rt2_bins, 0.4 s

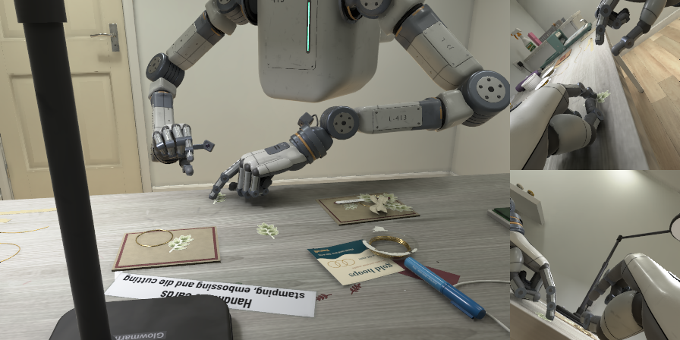R 381 -38 49, 48 81 -34, 17 30 94, 7, tips 15 30 124, 16 62 126, 6 43 75, -10 41 66, -21 39 60. L 362 88 -14, 26 -23 -94, -74 59 -34, 0, tips 33 -78 95, 29 -109 121, 6 -41 64, -10 -38 59, -22 -37 55. Camera 904 551 296, -73 -60 -32, -63 78 -2

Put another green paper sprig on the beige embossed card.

0 115 117 100 174 102 126 235 128 128 128 128 128 128 128 128 128 128 128 128 128 128 128 115 94 129 128 128 179 255 128 128 128 128 128 128 128 128 128 128 128 128 128 128 128
